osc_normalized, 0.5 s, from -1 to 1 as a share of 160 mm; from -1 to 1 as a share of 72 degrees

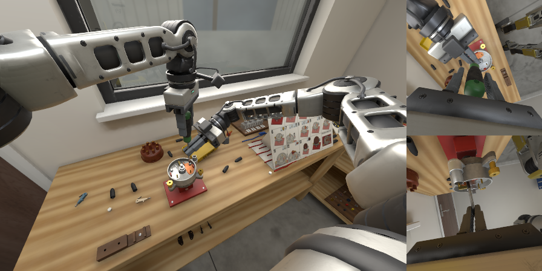R 436 -141 181, -14 89 -43, -99 -15 0, 6. L 436 -144 280, 0 0 -100, -74 67 0, 46. Base. Head -27 38. Camera 117 -39 505, 71 -35 -61, -45 -89 0

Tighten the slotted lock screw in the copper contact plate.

[0.000, 0.000, 0.000, 0.000, 0.000, 0.000, 0.88, 0.001, 0.001, 0.002, -0.002, 0.007, 0.779, 0.16, 0.000, 0.000, 0.000, 0.000, 0.000]
